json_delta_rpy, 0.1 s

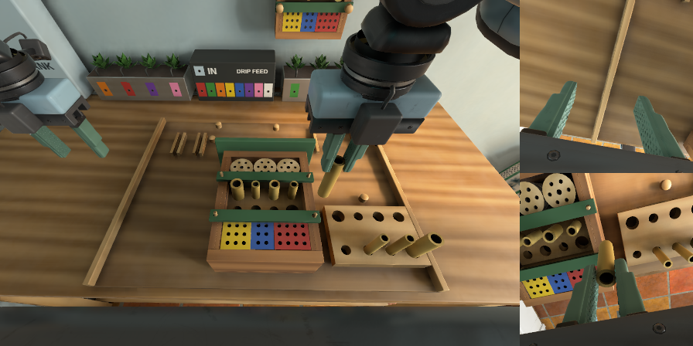R 388 -110 210, 0 -1 -100, -1 -100 1, 19. L 455 319 165, 0 -1 -100, -1 -100 1, 61. Base. Head 0 53. Camera 198 0 436, 60 0 -80, 0 -100 0

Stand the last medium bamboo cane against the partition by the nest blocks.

{"right": {"position": {"x": 0.0, "y": 22.6, "z": -1.8}, "grip": 0.00}}
